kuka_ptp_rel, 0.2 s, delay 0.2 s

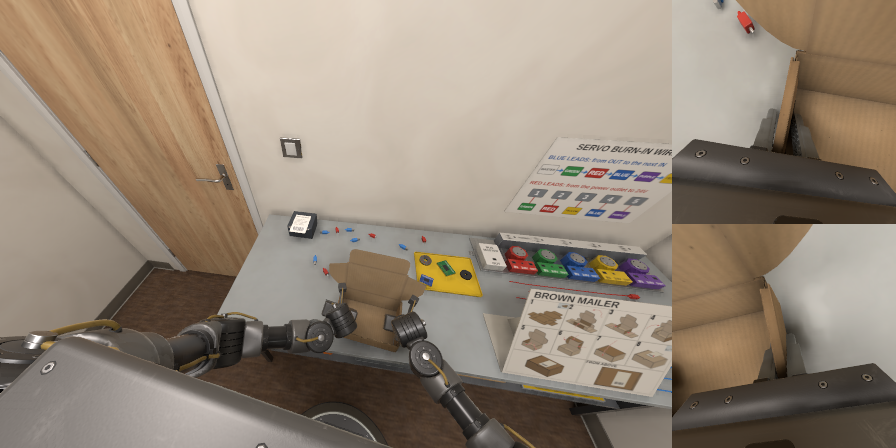R joints 9 10 -45 87 12 -68 35, 476 -113 827, 42 -1 -91, 0 -100 0, 8. L joints 23 14 -76 81 27 -74 45, 479 105 825, 52 17 -84, 0 -98 -20, 22. Torso joints 943. Base. Camera 124 20 1641, 68 18 -71, 26 -97 0

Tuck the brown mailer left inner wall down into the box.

R: PTP_REL {A1 0.00, A2 -0.10, A3 0.21, A4 -0.26, A5 -0.20, A6 0.17, A7 -0.01}
R: GRIP(0.0)
L: PTP_REL {A1 -0.29, A2 -0.26, A3 0.55, A4 -0.70, A5 -0.31, A6 0.57, A7 -0.15}
L: GRIP(20.4)
